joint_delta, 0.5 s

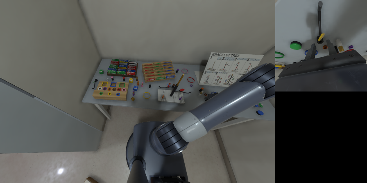R joints 63 57 82 42 27 102, 376 -472 35, 42 -16 -89, 35 94 0, 39. Torso joints 510. Base. Camera 10 151 742, 54 -1 -84, -1 -100 0

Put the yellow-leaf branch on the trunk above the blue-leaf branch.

R500518497520489478500 B500500500
